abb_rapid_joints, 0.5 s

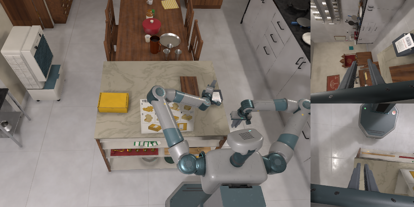R joints 102 43 -97 134 -84 85 91, 442 -175 205, 2 1 -100, 2 100 1, 12. L joints 109 27 -114 123 10 -60 25, 701 -31 362, 86 -46 -23, -26 0 -96, 36. Torso joints 751. Base. Camera -371 455 1637, 57 -3 -82, -1 -100 3
T_ROB_R: MoveAbsJ [102.0,43.1,-97.0,133.9,-84.3,84.6,91.0], vmax, fine, tool0;
T_ROB_R: g_MoveTo 12.0;
T_ROB_L: MoveAbsJ [109.3,26.7,-114.0,122.7,10.5,-60.3,24.6], vmax, fine, tool0;
T_ROB_L: g_MoveTo 35.8;
Set_torso [751.2];
Set_base [0.0,0.0,0.0];

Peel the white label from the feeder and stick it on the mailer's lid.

T_ROB_R: MoveAbsJ [102.0,42.9,-97.1,133.8,-84.3,84.7,91.1], vmax, fine, tool0;
T_ROB_L: MoveAbsJ [109.3,26.8,-114.0,122.7,10.5,-60.1,24.5], vmax, fine, tool0;
Set_base [-8.7,-62.5,0.0];
